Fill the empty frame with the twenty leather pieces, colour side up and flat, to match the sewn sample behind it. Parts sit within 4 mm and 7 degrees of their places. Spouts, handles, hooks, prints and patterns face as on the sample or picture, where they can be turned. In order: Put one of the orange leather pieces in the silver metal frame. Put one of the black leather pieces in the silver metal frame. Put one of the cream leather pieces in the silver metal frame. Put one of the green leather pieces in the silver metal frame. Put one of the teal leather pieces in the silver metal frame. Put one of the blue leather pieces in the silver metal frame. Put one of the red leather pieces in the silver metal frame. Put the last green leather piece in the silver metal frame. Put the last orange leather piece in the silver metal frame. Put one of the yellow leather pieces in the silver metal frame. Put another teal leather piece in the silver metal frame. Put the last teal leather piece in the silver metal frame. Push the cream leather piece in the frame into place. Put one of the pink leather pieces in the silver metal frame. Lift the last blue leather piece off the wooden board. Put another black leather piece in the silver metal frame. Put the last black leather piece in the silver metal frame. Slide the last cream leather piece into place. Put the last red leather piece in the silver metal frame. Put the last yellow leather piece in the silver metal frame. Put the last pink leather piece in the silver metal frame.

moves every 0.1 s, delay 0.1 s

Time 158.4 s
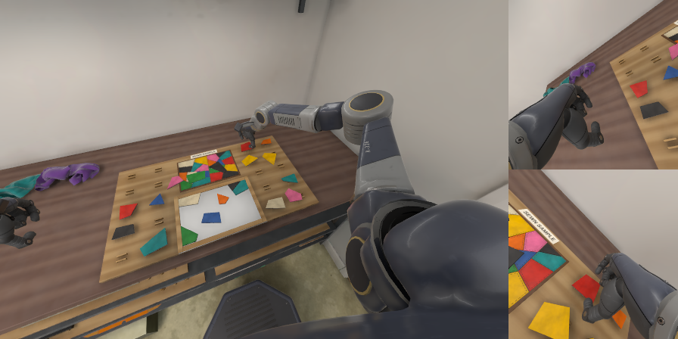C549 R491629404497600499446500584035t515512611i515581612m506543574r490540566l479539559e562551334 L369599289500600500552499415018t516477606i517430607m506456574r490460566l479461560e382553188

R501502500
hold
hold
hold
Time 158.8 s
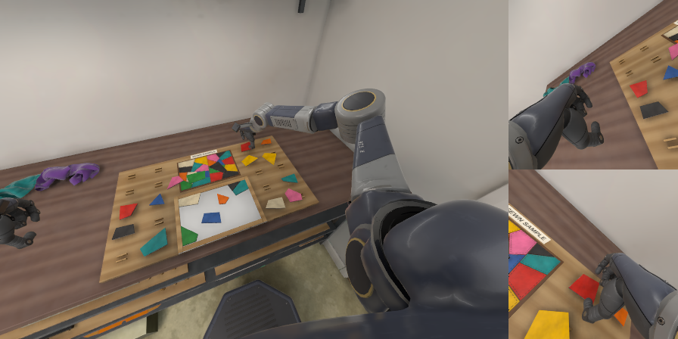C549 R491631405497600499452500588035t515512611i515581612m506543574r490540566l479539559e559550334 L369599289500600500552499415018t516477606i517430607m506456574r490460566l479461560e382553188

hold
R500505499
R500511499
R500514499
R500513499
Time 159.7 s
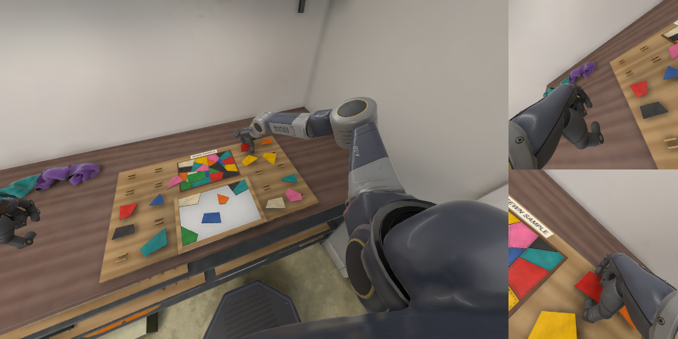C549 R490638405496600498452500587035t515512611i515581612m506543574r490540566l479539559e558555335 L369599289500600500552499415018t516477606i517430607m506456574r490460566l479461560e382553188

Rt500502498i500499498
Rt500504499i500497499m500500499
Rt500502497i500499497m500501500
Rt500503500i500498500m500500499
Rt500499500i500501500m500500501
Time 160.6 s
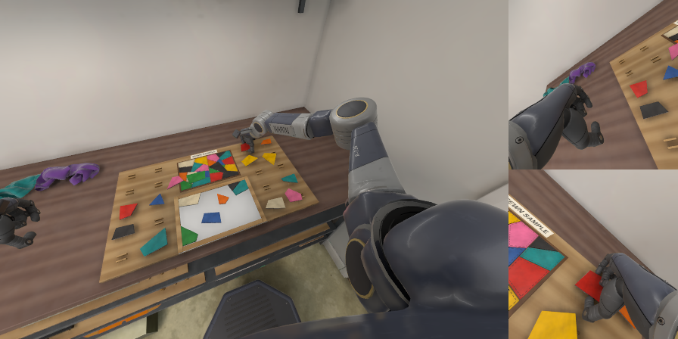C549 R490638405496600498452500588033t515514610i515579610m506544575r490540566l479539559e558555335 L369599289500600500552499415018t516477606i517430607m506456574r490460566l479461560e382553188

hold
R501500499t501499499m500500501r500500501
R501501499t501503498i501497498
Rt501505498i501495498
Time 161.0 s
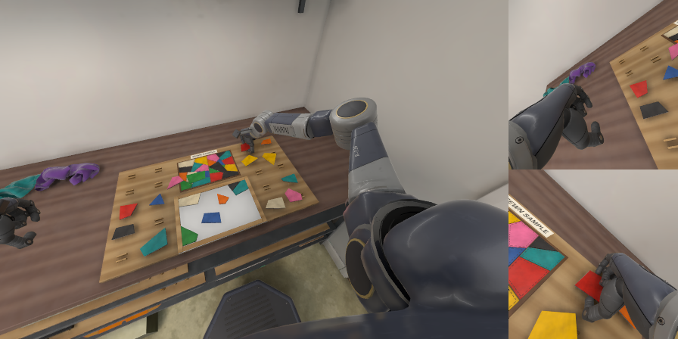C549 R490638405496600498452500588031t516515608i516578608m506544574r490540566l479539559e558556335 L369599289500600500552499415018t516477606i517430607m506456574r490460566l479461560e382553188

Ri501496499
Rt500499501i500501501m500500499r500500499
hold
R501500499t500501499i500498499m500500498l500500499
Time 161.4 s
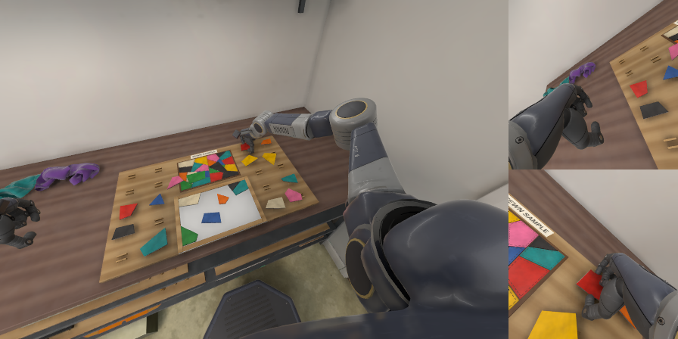C549 R490639405496600498452500588029t516516608i516578608m506544574r490540566l479539559e558556335 L369599289500600500552499415018t516477606i517430607m506456574r490460566l479461560e382553188

Rr500500499
R501498499t500502499i500498499
R501495499
R501492499
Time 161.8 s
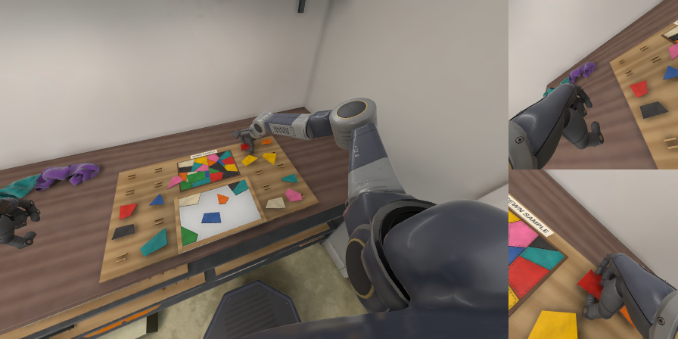C549 R490638405496600498452500588027t516518606i516576607m506544573r490540565l479539558e558556335 L369599289500600500552499415018t516477606i517430607m506456574r490460566l479461560e382553188

R501490499
R501489499
R501489499
R500490499e497492500
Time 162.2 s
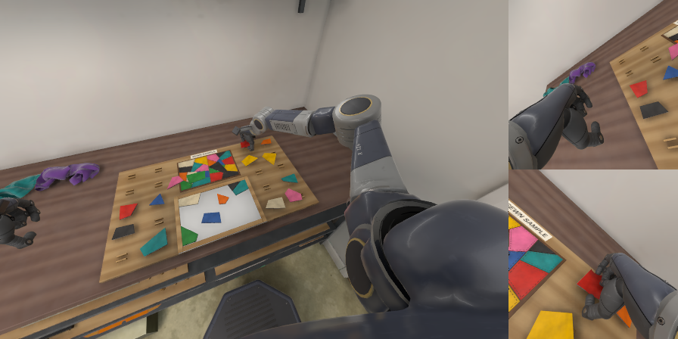C549 R490634405496600499452500588027t516518607i516576607m506544573r490540565l479539558e559554334 L369599289500600500552499415018t516477606i517430607m506456574r490460566l479461560e382553188

R500491499e497492500
Re499498500
hold
R502500499
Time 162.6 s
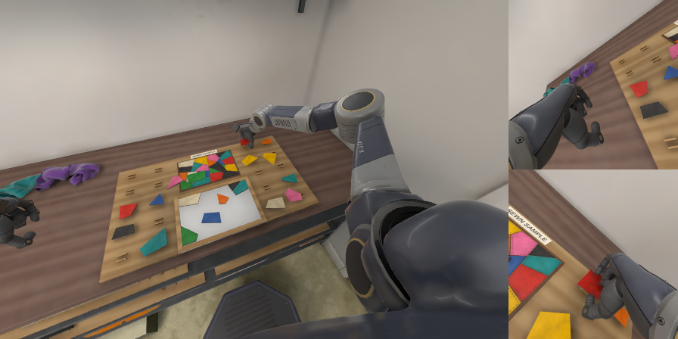C549 R490631405496600498452500588027t516518607i516576607m506544573r490540565l479539558e559551334 L369599289500600500552499415018t516477606i517430607m506456574r490460566l479461560e382553188

hold
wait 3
R500499499
hold
R501499499
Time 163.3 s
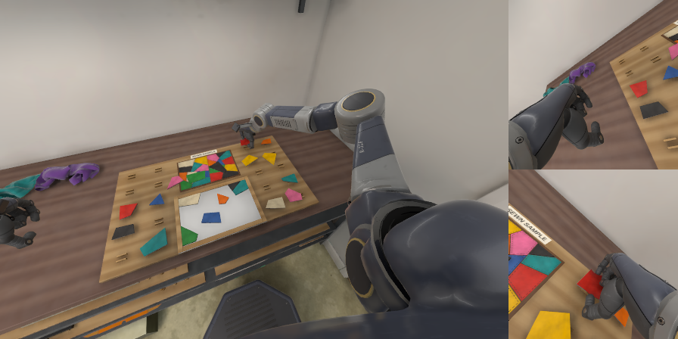C549 R490631405496600498452500588027t516518607i516576607m506544573r490540565l479539558e559550334 L369599289500600500552499415018t516477606i517430607m506456574r490460566l479461560e382553188

hold
hold
R500494494500494500500
R500488488500486500500
R499487478501478501500
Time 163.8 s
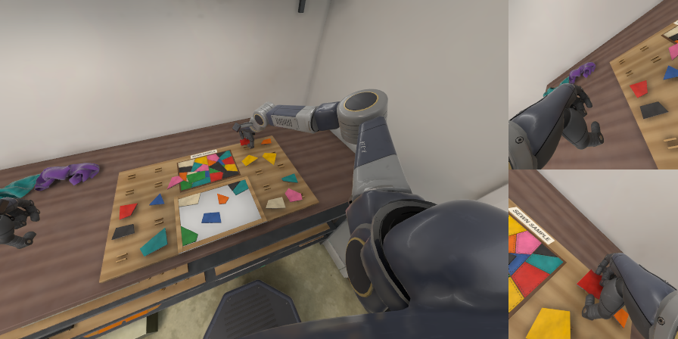C549 R490629403497600498443500582027t516518607i516576607m506544573r490540565l479539558e563551334 L369599289500600500552499415018t516477606i517430607m506456574r490460566l479461560e382553188

R498489468501471501500
R497491461501466501500e526519493
R496493458501464501500e521520492
R496495456501463501500e514521494
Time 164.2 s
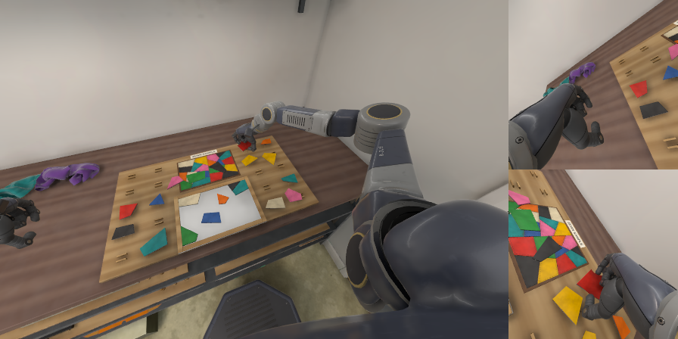C549 R489625390497600499415498552027t516518607i516576607m506544573r490540565l479539558e571556331 L369599289500600500552499415018t516477606i517430607m506456574r490460566l479461560e382553188

R496497456501462501500e507522496
R496499455501462502500e502519498
R496500455501462502500e496514501
R495500455501462501500e491511503
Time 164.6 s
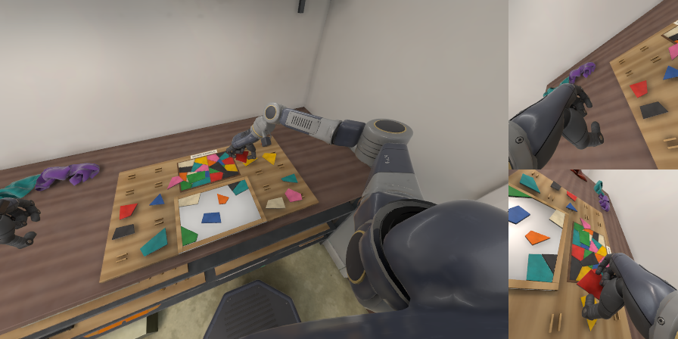C549 R487624369495600499401495491027t516518607i516576607m506544573r490540565l479539558e576565329 L369599289500600500552499415018t516477606i517430607m506456574r490460566l479461560e382553188

R495501455501462501500e488509504
R496502455501462501500e486506505
R496502455501462501500e483504506
R495503455502462501500e481504506
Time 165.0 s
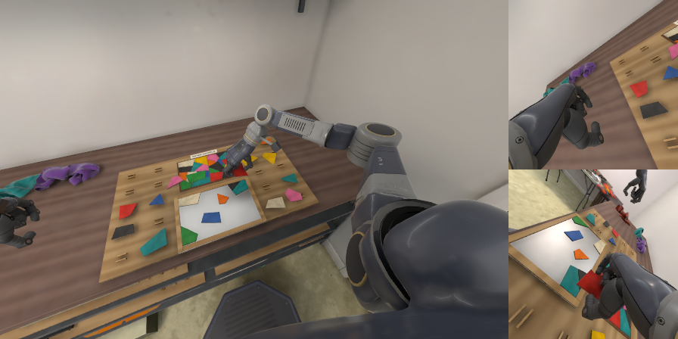C549 R485624349494600498422494438027t516518607i516576607m506544573r490540565l479539558e571568331 L369599289500600500552499415018t516477606i517430607m506456574r490460566l479461560e382553188

R496504456502463501500e478502507
R496505456502463500500
R496506457502463500500
R496507457501463501500e471502506
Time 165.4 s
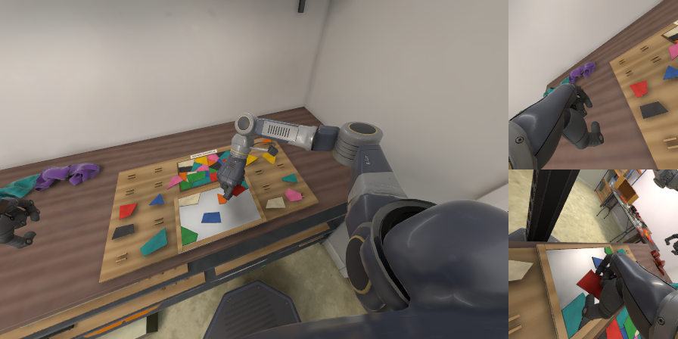C549 R483626332494600499461496408027t516518607i516576607m506544573r490540565l479539558e565568333 L369599289500600500552499415018t516477606i517430607m506456574r490460566l479461560e382553188

R497508458501463501500e471500505
R497509462502467501500e473502503
R498510468502472501500e473502502
R499511478501478501500
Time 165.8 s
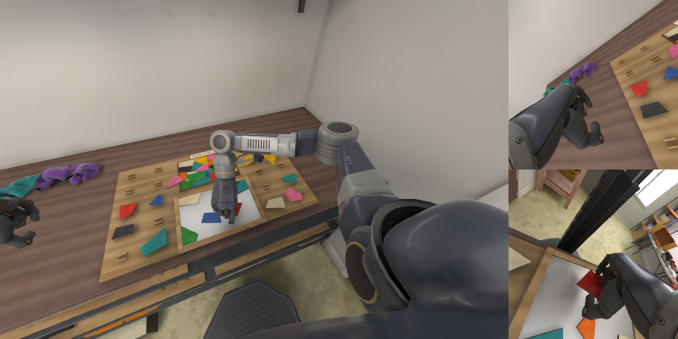C549 R481631314494600498518499402027t516518607i516576607m506544573r490540565l479539558e550570335 L369599289500600500552499415018t516477606i517430607m506456574r490460566l479461560e382553188

R500510487501485500500
R501506494500493500500
R501502498500498500500
hold
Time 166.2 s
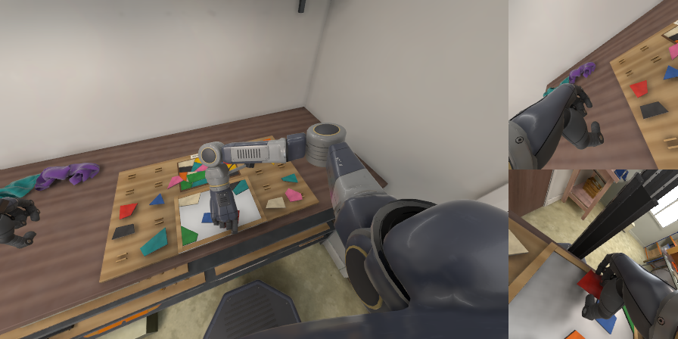C549 R481634311494600498532500405027t516518607i516576607m506544573r490540565l479539558e546571335 L369599289500600500552499415018t516477606i517430607m506456574r490460566l479461560e382553188

hold
R501501501501500499500
R501503501501500498500
R501504500501500498500
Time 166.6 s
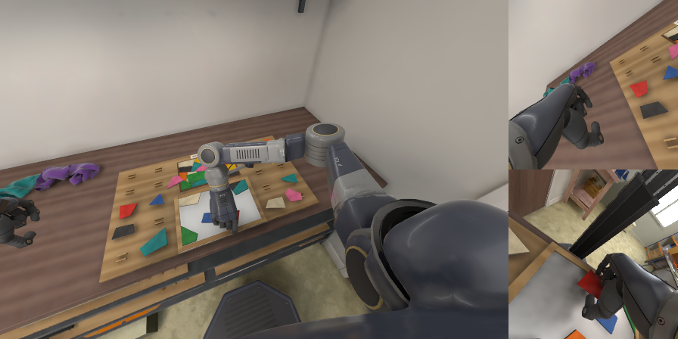C549 R481634311495600499532500405027t516518607i516576607m506544573r490540565l479539558e545571335 L369599289500600500552499415018t516477606i517430607m506456574r490460566l479461560e382553188

R501504500
hold
R501501499
R501500499
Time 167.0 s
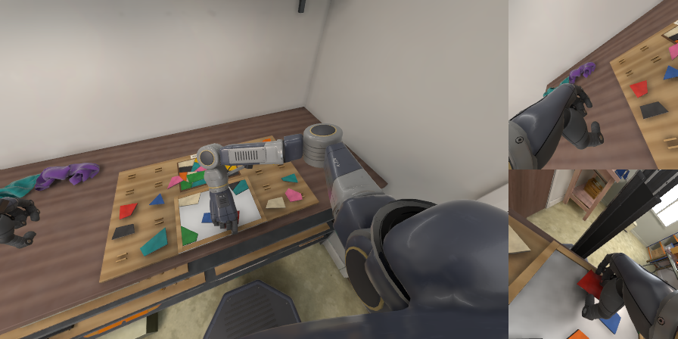C549 R481636311496600499532500405027t516518607i516576607m506544573r490540565l479539558e544571334 L369599289500600500552499415018t516477606i517430607m506456574r490460566l479461560e382553188

Rt500499500i500501500
Rt500498501i500502501
Rt499496503i499504503
hold
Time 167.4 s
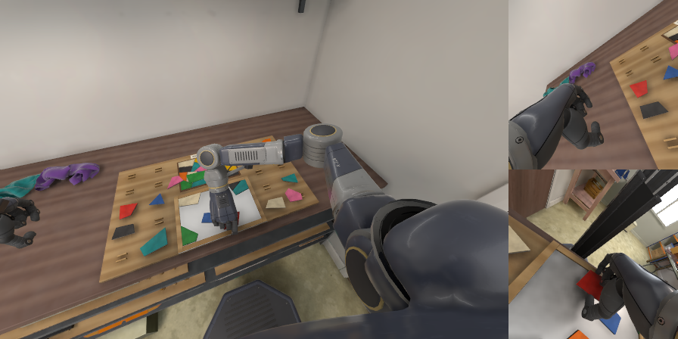C549 R481636311496600499532500405031t516516608i516579609m506544573r490540565l479539558e544571334 L369599289500600500552499415018t516477606i517430607m506456574r490460566l479461560e382553188

hold
Rm500500501r500500501l500500501
R501499499
R501495499
R501491500500502500500
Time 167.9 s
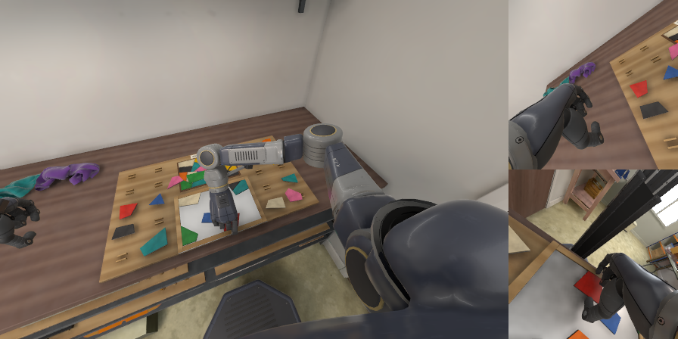C549 R481635311496600499532500405033t515514610i515580610m506544573r490540566l478539559e544571335 L369599289500600500552499415018t516477606i517430607m506456574r490460566l479461560e382553188

R498487501499510500500
R494485501499519500500m500500501e510494501
R488485504499526500500e511494501
R483486506499531499500e510498500
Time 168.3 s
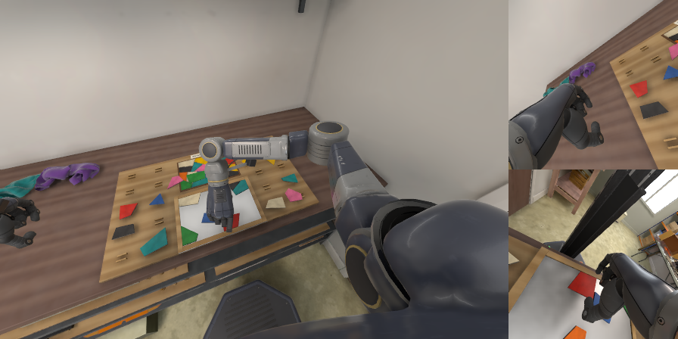C549 R477629312497600499507499400033t515514610i515580610m506544574r490540566l478539559e548569335 L369599289500600500552499415018t516477606i517430607m506456574r490460566l479461560e382553188

R478488507499535499500e509498500
R474490508499537500500e508497500
R473492509499538500500e507497500
R473494509499538500500
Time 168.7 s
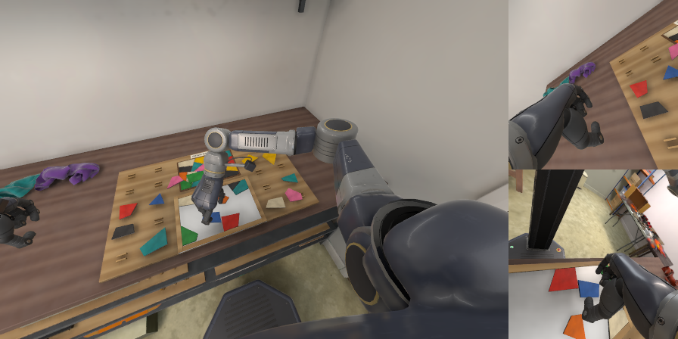C549 R468625315498600499460498408033t515514610i515580610m506544574r490540566l478539559e551568335 L369599289500600500552499415018t516477606i517430607m506456574r490460566l479461560e382553188

R472496508500538500500
R472496509500539500500e501489501
R472497509499539500500e497481502
R472498508500538500500e489473503
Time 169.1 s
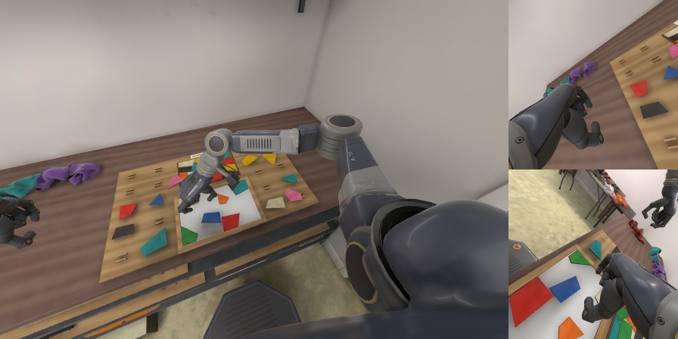C549 R455624319498600499416498446033t515514610i515580610m506544574r490540566l478539559e553565335 L369599289500600500552499415018t516477606i517430607m506456574r490460566l479461560e382553188

R474499507500535500500e483470502
R476499507500533500500e475460499
R477500507500531500500e466454495
R478502506500530500500e464465492
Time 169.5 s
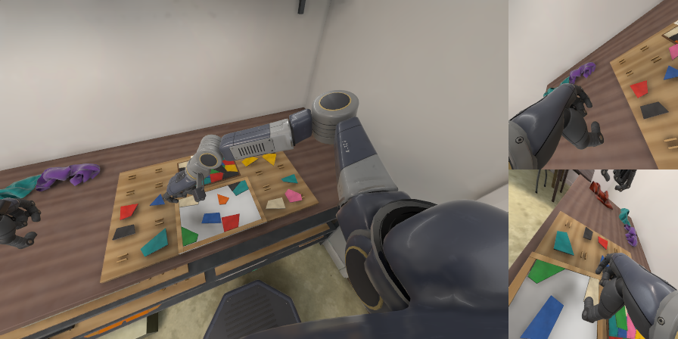C549 R442624323499600499400499501033t515514610i515580610m506544574r490540566l478539559e541546335 L369599289500600500552499415018t516477606i517430607m506456574r490460566l479461560e382553188

R478500506500530500500e468489494
R476501507500534500500e468507496
R473502509500538500500e461509493
R472503509500539500500e452507487
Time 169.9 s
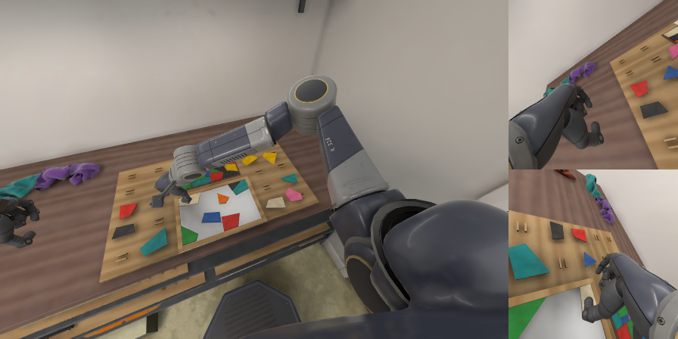C549 R432624326499600499410500543033t515514610i515580610m506544574r490540566l478539559e531544333 L369599289500600500552499415018t516477606i517430607m506456574r490460566l479461560e382553188

R472504509500539500500e449508482
R472505509500539500500e447512477
R474507508500538499500e447517472
R478509506500535499500e452518469
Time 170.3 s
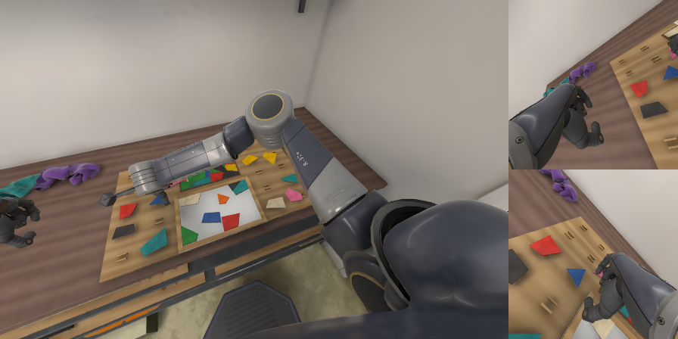C549 R419626331499600500448500585033t515514610i515580610m506544574r490540566l478539559e510547326 L369599289500600500552499415018t516477606i517430607m506456574r490460566l479461560e383553188

R482510505500530500500
R489510503500523500500
R496509501501516499500
R499505500501508500500
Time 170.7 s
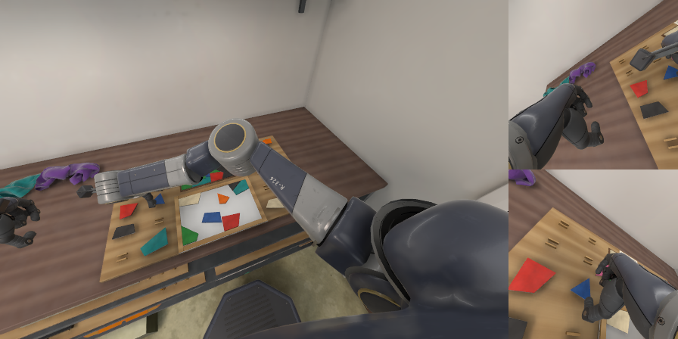C549 R412631333500600500489500599033t515514610i515580610m506544574r490540566l478539559e491557311 L369599289500600500552499415018t516477606i517430607m506456574r490460566l479461560e383553188

hold
hold
hold
R501505499
R501511498500499500500
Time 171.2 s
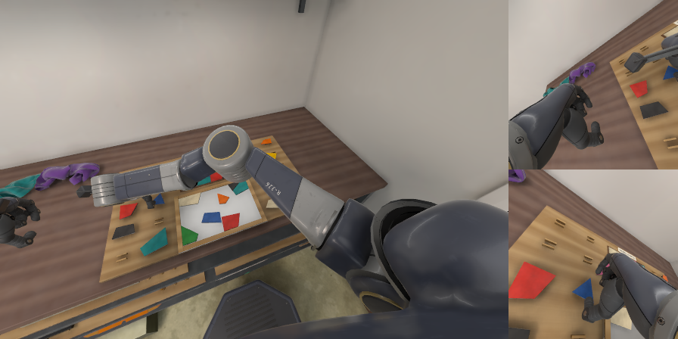C549 R412631333500600500491500600033t515514610i515580610m506544574r490540566l478539559e490557311 L369599289500600500552499415018t516477606i517430607m506456574r490460566l479461560e383553188

R502513498
R502511499
R501508499
R501504499
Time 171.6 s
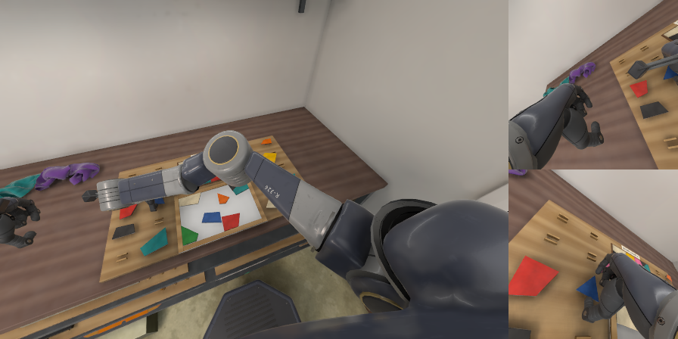C549 R412637333500600500490500599033t515514610i515580610m506544574r490540566l478539559e490560310 L369599289500600500552499415018t516477606i517430607m506456574r490460566l479461560e383553188

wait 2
Rt500501500i500499500
Rt500504500i500496499m500500498r500501499l501500499
Rt500501500i500499500m500500499r500501500l501500500
Rt500503500i500496499m500500499r500500499l500500499
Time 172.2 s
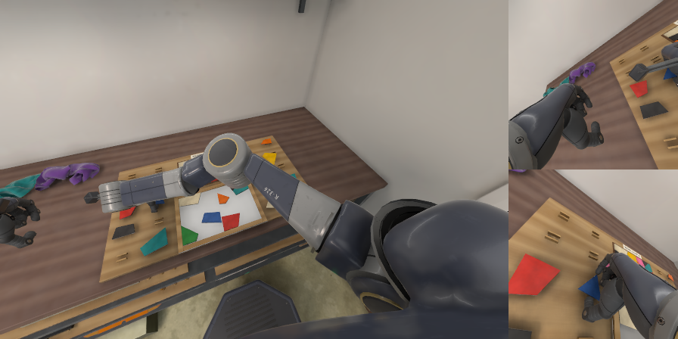C549 R412638333500600500490500599032t515515610i515579610m506544574r490540566l479539559e490561310 L369599289500600500552499415018t516477606i517430607m506456574r490460566l479461560e383553188

Rt501506499i501494498m500500497r500500497l500500498
Rt501507499i501493498
Rm500500497r500500497l501501497
Rt500496498i499505499m500500504r500500502l500500502
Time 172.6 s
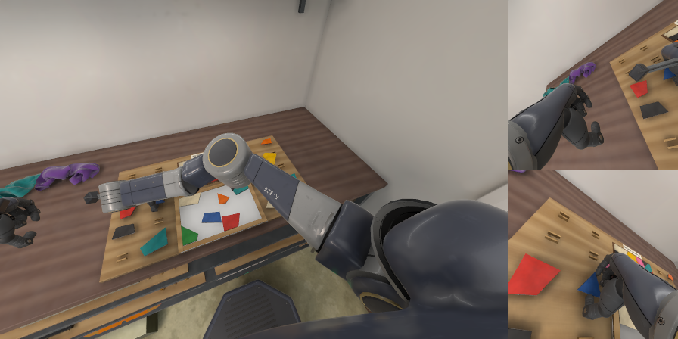C549 R412638333500600500490500599022t516521609i517572608m506544570r490540563l479539557e490561310 L369599289500600500552499415018t516477606i517430607m506456574r490460566l479461560e383553188

Rm500500504r500500502l500500502
Rl500499502
Ri500502500r500500502l500500502
hold
